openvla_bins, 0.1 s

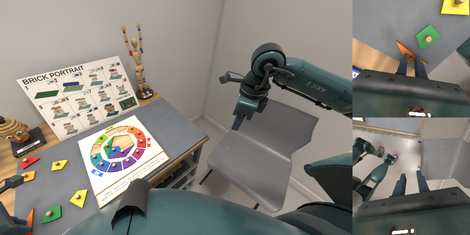R 205 19 446, 0 71 70, 51 -60 61, 28. L -444 316 380, 1 71 70, 86 36 -37, 19. Base. Camera 534, 0 -71 -71

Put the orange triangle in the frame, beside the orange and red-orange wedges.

128 128 128 128 128 128 65 128 128 128 128 128 128 40 128 128 128
